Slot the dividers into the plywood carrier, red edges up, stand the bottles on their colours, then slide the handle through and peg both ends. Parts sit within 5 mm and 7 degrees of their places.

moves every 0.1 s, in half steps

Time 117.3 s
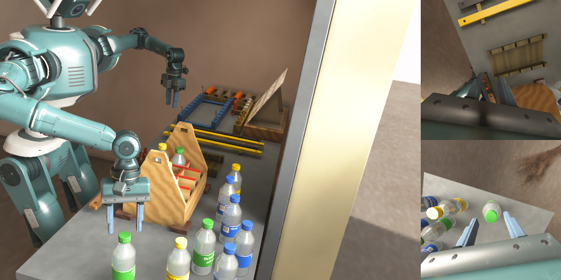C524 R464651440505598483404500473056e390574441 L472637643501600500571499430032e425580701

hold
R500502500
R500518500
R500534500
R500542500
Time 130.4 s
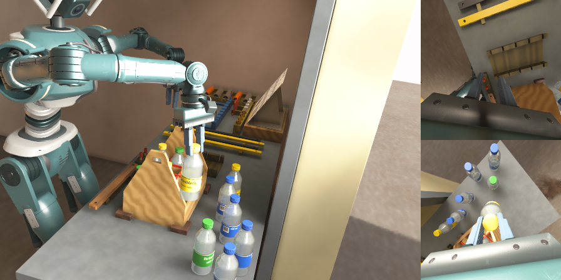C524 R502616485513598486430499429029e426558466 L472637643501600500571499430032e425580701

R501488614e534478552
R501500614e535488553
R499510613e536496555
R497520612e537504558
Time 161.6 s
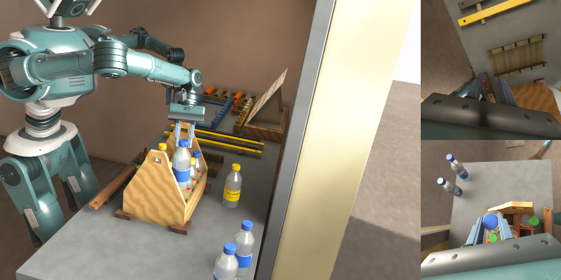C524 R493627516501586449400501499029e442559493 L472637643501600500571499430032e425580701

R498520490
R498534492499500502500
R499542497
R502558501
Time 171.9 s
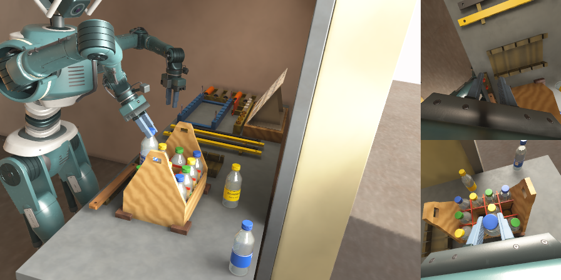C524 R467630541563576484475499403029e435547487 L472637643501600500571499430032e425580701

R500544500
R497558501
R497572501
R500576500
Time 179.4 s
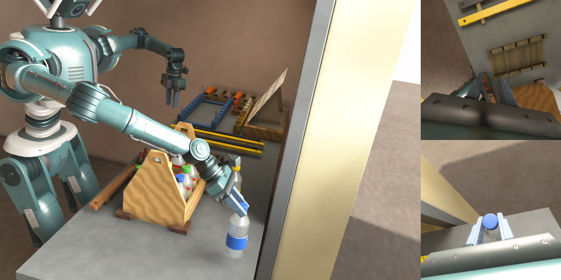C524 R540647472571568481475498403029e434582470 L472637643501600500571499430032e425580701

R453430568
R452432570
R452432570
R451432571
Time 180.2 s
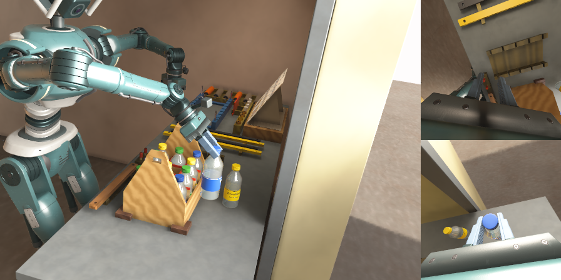C524 R520622500571568481475499403029e426561465 L472637643501600500571499430032e425580701

R449446579e502456522
R447450583
R446456585
R445462586
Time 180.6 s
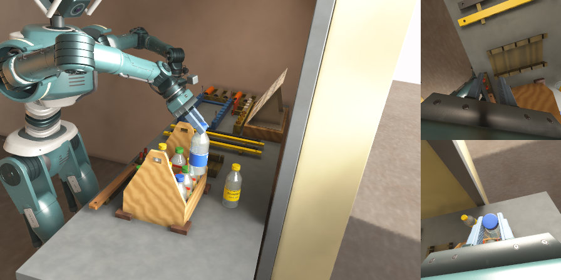C524 R507610520571568481475499403029e427552470 L472637643501600500571499430032e425580701

R445470586
R446478589
R445490591
R446506589
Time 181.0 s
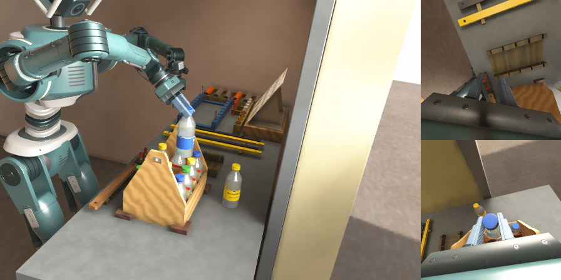C524 R495607539571567481475499403029e432547481 L472637643501600500571499430032e425580701

R451530580
R461556565499500502500
R473570547
R484570526
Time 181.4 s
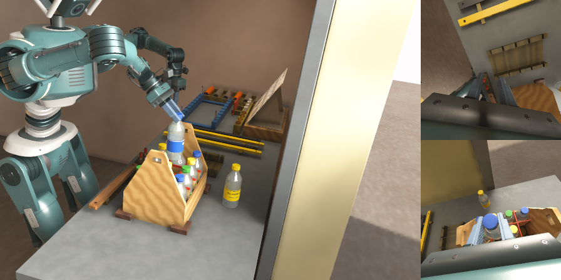C524 R488619552571568481475499403029e439550494 L472637643501600500571499430032e425580701

R493556510
R496536503
R497518501
hold
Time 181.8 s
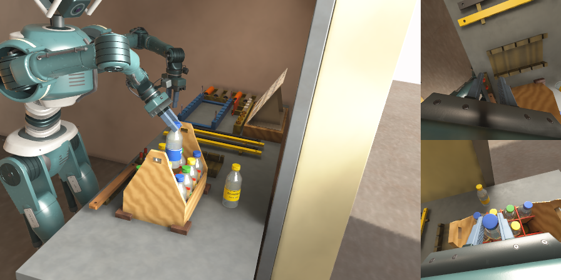C524 R487626553571568481475499403029e442555497 L472637643501600500571499430032e425580701

R500500500
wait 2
R501508498
R502522496
R501534498
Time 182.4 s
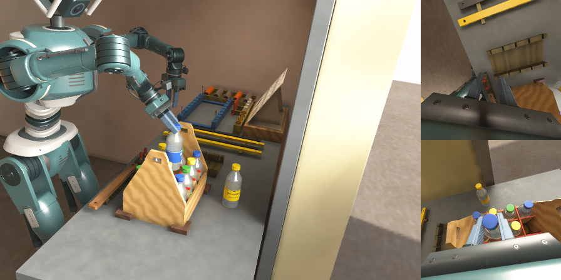C524 R488629552571568481475499403029e443557497 L472637643501600500571499430032e425580701

R500544500
R500558500
R500572500
R499578502
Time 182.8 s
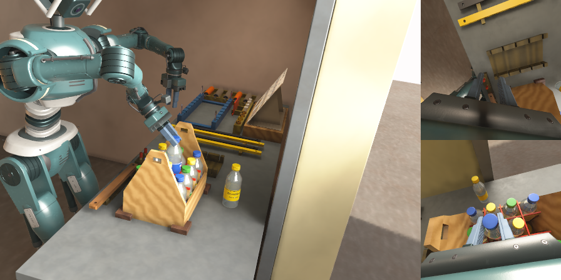C524 R488642552571568481475499403029e446565499 L472637643501600500571499430032e425580701

R497574501
R497560501
R498542499
R497530501
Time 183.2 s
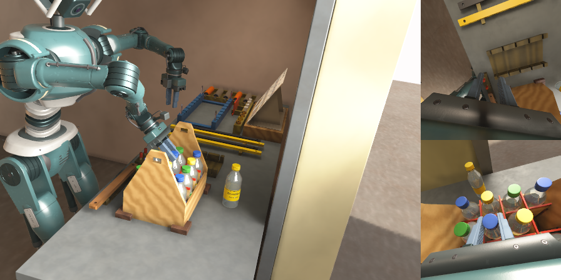C524 R488655552571567481475499403029e448574502 L472637643501600500571499430032e425580701

R497520501
R500510500
hold
R500508500
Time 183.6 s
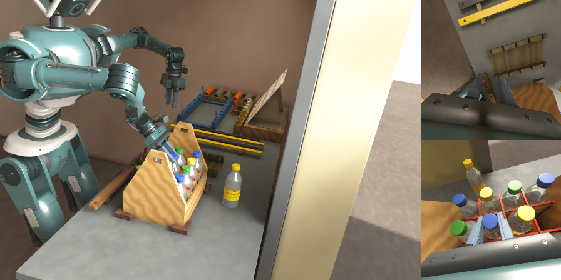C524 R488657552572567481475499403029e448576503 L472637643501600500571499430032e425580701

hold
R500510500500500500527 L500500500500500500524
hold
hold
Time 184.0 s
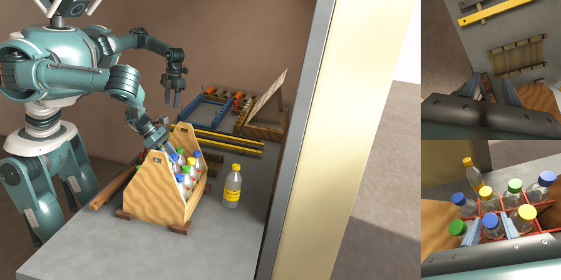C524 R488658553572567481475499403047e448576503 L472637643501600500571499430052e425580701

hold
L500500500
hold
R500496500 L503500499
R500484500 L507500490499494502500
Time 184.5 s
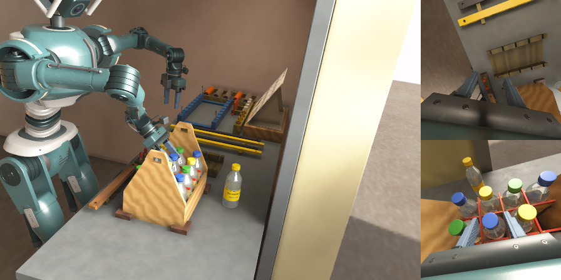C524 R488658553572567481475499403056e448576503 L472637643501600500571499430056e425580701

R500466500 L516502479499488502500
R498442499 L530504461496480503500
R496422495499502502500e488440484 L545508445495472504500
R490414488502512510500e483434480 L554510432494466503500
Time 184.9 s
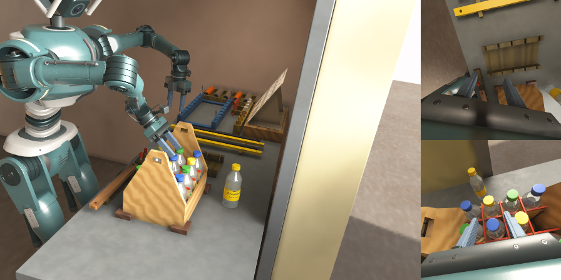C524 R487646552571567481475499403056e446568501 L478638635499600498581500441056e435575696

R485412476505524516500 L559510427494464503500
R475420462508528520500 L560510425492462502500e570472444
R464432445509528521500 L559512423490462502500e566478440
R455454431509528521500 L559510423491462500500
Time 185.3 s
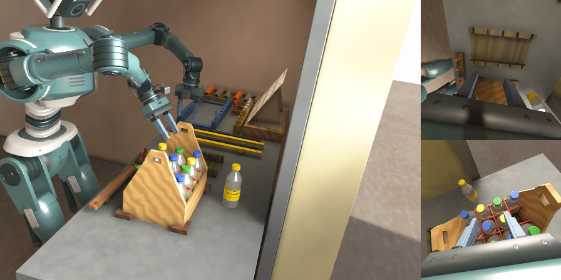C524 R482629544557578472457499410056e441556491 L491640619497600492594500466056e451569683

R449474421510530519500 L559510423491462500500
R445490416510530519500 L559512423491462500500
R442500417513528518500 L558512424491464500500
R439506418513528518500 L559510423491464500500
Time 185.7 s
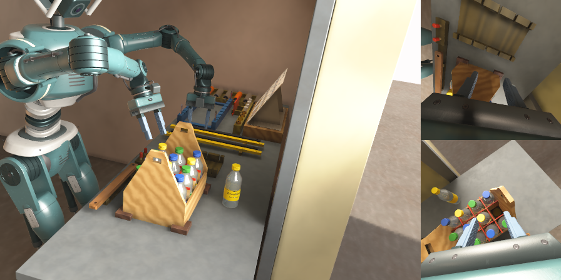C524 R470626527539587470439500421056e431555474 L504642603499599485600500494056e463569669

R437508419514528516500 L557510422492462498500
R437512422516530517500e430514422 L557510422490462497500e534504432
R437518423517530516500e423520427 L556512424490462497500
R437520426517528516500e414526427 L558512424491462495500
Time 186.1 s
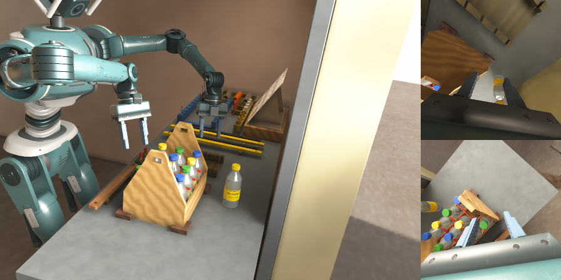C524 R456628510522594474423500436056e416558457 L517645586505598479598499522056e471571654

R436522428518528514500 L556512424491462495500
R436522428518528512500 L556510421491464495500
R436524428518528512500 L555512423491464495500
R438524429517528511500 L556510424492462494500
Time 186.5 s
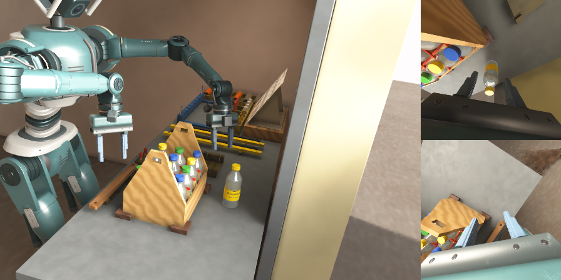C524 R442633494508599485411500453056e393567443 L529647569514596476588499548056e476575637

R442522435518526509500 L556510425494464494500
R449516443517524507500 L548508435494468494500
R460512452513520505500 L541508449496474495500
R474508468507512504500 L529506466497482496500
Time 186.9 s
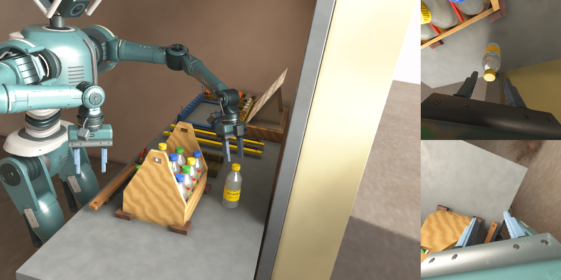C524 R431637482501600497405500470056e370577439 L540649554523594476574499568056e476580619

R485504481505508503500 L517504480497488496500
R493500492 L509502491
hold
R500500500
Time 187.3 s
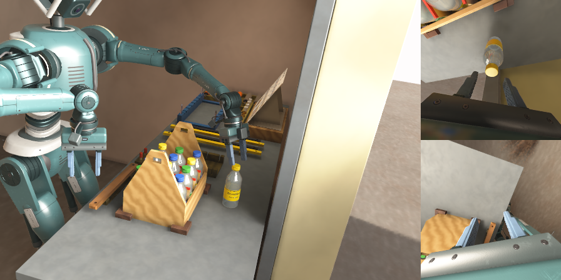C524 R429638479500600500404500473056e365578439 L542650552526594476570499572056e475582615

hold
L499502502
L499518502
L501536503
L500544500502500501500
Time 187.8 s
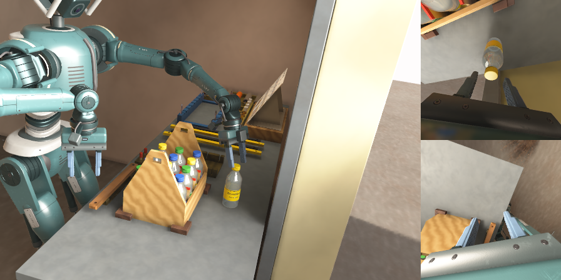C524 R429638479500600500404500473056e365578439 L542654552526594476570499572056e475584614

L498538499
L500522500
L501508503
hold
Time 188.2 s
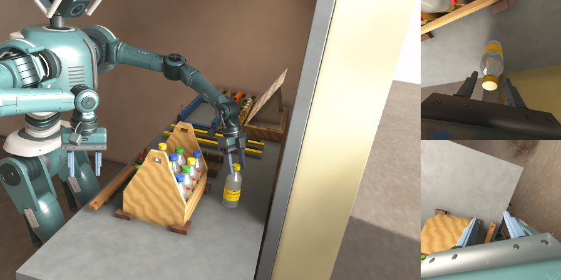C524 R429638479500600500404500473056e366578439 L542659552525594477570499571056e475587613

L500500500
hold
L500500500500500500468
hold
L500500500
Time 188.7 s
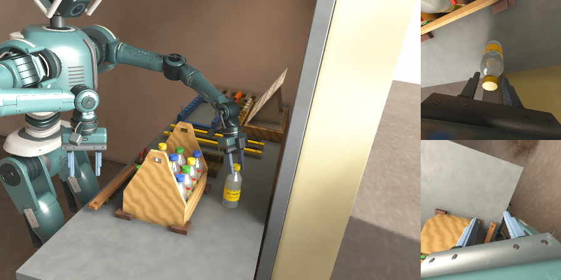C524 R429638479500600500404500473056e366578439 L542659552525594477570499571043e475587613

hold
hold
hold
L500498500
L500488500500500500493
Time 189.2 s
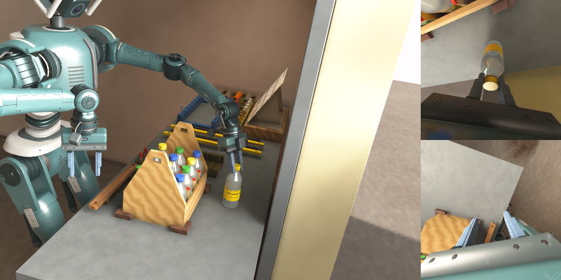C524 R429638479500600500404500473056e366578439 L542659552525594477570499571029e475587613

L500472500
L492444498500506500504
L480420494500512500500
L470408489498522499500
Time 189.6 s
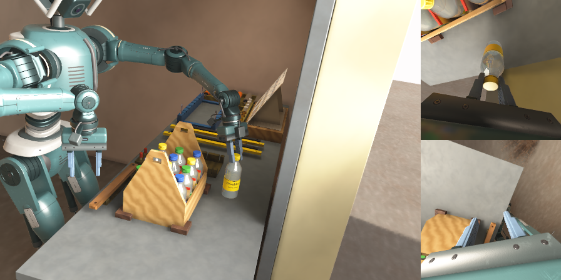C524 R429638479500600500404500473056e366578439 L539646551524594476574498567029e476580616

L460406486498532499500
L453408482500536500500e496440525
L448410479500536500500e494446520
L441414478500536500500e494456520
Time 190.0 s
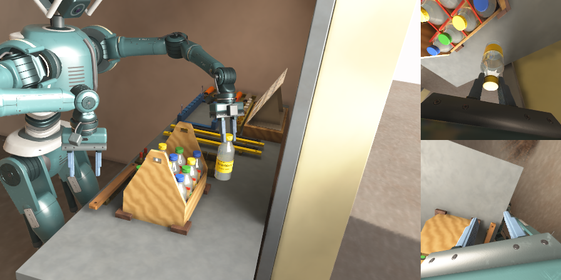C524 R429638479500600500404500473056e366579439 L528627547517594470589498545029e475568622

L436418475500536500500e492460514
L432426471500536500500e492462507
L423436466499536502500e492468502
L417446460499534502500e492474498
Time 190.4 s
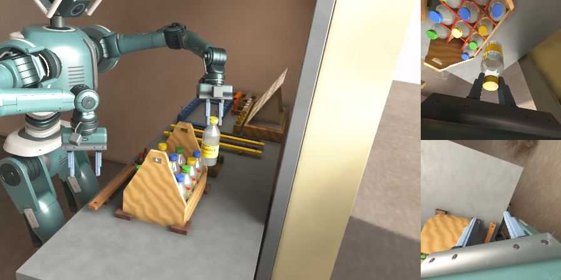C524 R429638479500600500404500473056e366578439 L513612541508594467598499520029e473560624

L413456459500534500500e492476489
L410466457500536500500e492480485
L408480456500536500500e494488481
L407496453499536502500e497498476
